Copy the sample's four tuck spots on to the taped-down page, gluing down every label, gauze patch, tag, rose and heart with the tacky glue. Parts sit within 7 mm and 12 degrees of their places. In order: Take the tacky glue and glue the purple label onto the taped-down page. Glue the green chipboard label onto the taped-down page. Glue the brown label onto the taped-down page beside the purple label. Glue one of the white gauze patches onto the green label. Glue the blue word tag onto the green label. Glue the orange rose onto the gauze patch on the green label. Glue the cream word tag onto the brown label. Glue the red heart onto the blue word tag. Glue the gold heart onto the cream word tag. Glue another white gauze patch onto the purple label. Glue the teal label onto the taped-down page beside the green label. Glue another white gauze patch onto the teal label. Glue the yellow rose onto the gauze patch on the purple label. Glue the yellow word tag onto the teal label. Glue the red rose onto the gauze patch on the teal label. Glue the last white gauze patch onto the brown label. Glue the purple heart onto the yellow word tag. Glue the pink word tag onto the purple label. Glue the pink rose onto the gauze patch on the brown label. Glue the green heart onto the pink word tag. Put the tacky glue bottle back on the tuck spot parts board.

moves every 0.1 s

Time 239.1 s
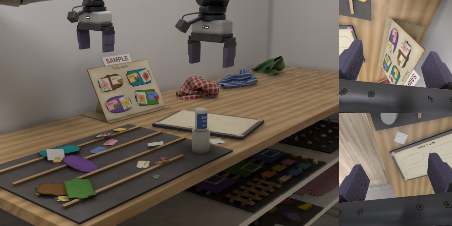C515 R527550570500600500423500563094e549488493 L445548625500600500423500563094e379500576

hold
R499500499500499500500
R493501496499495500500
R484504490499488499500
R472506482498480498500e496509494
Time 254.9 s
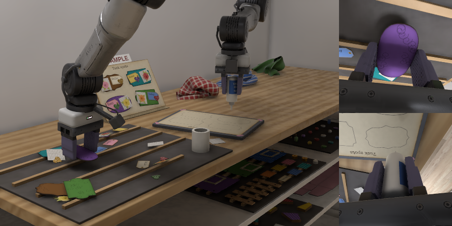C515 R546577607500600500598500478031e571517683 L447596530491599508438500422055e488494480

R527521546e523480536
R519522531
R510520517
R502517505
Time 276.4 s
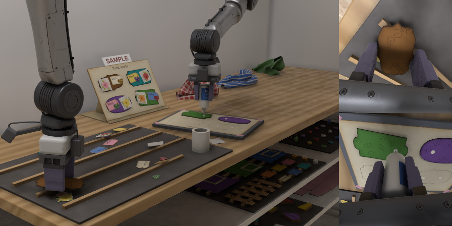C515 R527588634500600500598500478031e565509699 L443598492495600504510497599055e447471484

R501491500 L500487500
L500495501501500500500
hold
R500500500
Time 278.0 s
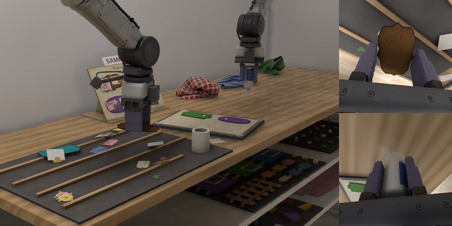C515 R569580669500600500598500478031e599480720 L483582540497600501526500596055e446479489

R522506519 L547500555499506499500
R510504508 L547502555499506499500
L548502555499505499500
R500500500 L548504555499505499500
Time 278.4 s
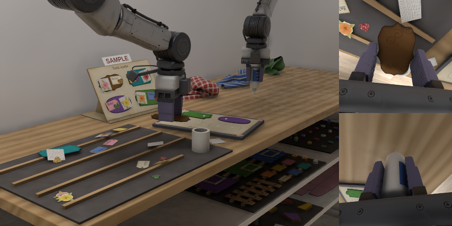C515 R573581673500600500598500478031e603476720 L503583562499600500534501594055e453499504

L547505555500506499500
L547508555500506498500
L547510555499505498500
L546513555499505499500
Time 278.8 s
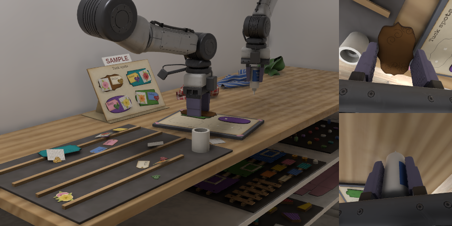C515 R573582673500600500598500478031e603476720 L522586585501600498541501591055e466516525

L546515553499505499500
L544521550499506499500
L539527545499505499500
L526527531500504499500
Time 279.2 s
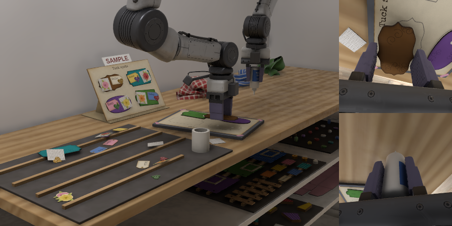C515 R573581673500600500598500478031e603476720 L539596604501600497548502588055e483524547

L513523516
L503517504
L501511501500501500500
L500507500
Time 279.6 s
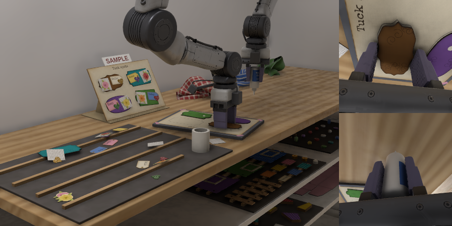C515 R573582673500600500598500478031e603476720 L541602607502600497550502587055e488525553

L500504499
hold
hold
L500502499500500500510
L500501499500500500507
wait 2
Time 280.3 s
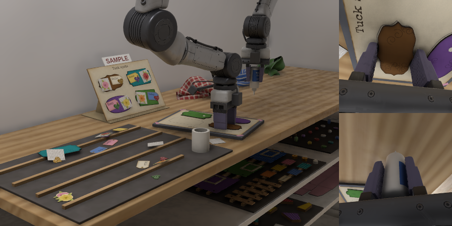C515 R573582673500600500598500478031e603476720 L541602606502600497550502587057e488525553

hold
L501502502
L501498502
L501493502
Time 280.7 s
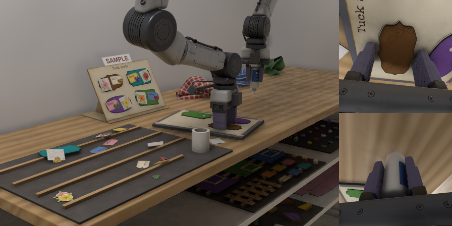C515 R573582673500600500598500478031e603476720 L541602606502600498549501587062e488525553

L497486498499498499500
L490481492499495499500
L476480482498491500500
L461482471498487500500
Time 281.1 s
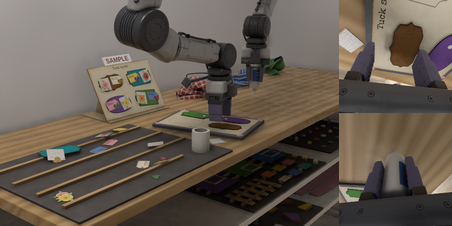C515 R573581673500600500598500478031e603476720 L535594602503600496542502591062e483524547

L448486461497484499500
L443491457497483499500
L442496458497483500500
L443500458497483500500
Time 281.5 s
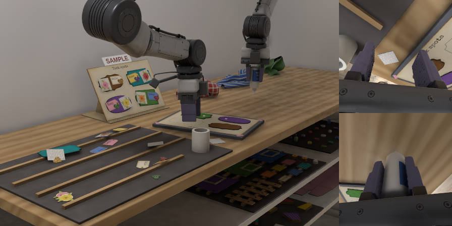C515 R573581673500600500598500478031e603476720 L512591585505600493519506598062e468517528

L444504458497483500500
L446509460497484500500
L456512467497486500500
L470514478498490500500
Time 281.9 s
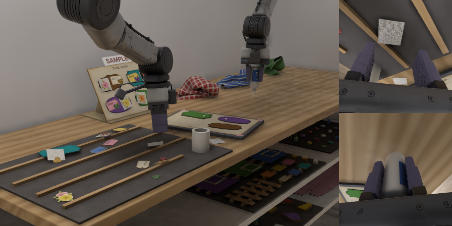C515 R573582673500600500598500478031e603476720 L492595570507599490498510599062e458507513

L485512489499494500500
L495507496
hold
hold
L501504499500500500494
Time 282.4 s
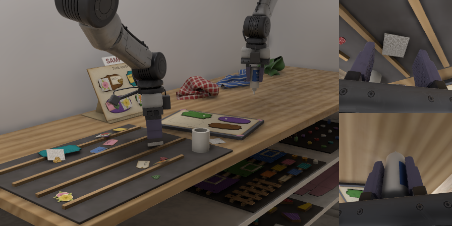C515 R573582673500600500598500478031e603476720 L490597568507599490494510599062e458506511

L501509498
L501513498
L501513499
L500510499500500500494
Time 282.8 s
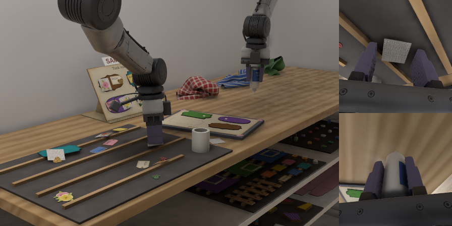C515 R573582673500600500598500478031e603476720 L490602568507599490494510599056e459508512

L500506499
L500503500
hold
hold
